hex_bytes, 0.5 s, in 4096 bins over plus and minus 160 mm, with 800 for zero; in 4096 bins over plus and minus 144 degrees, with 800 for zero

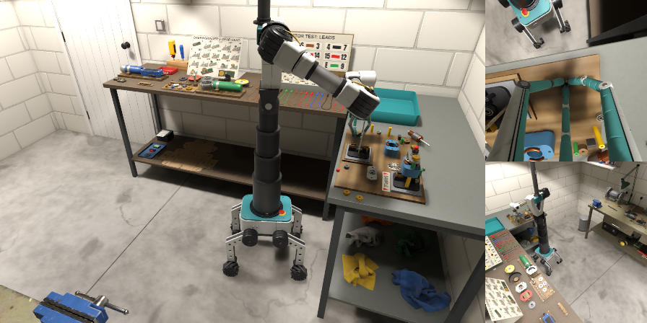R 564 793 1454, 0 100 0, 87 0 49, 9, tips 0 -11 199, 10 6 199, -9 5 198. Base. Camera 1658, -1 54 84, 100 2 0

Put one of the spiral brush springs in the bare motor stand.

7F77FB6FB800800800FFF8007F180C8008008007F5814811800800800
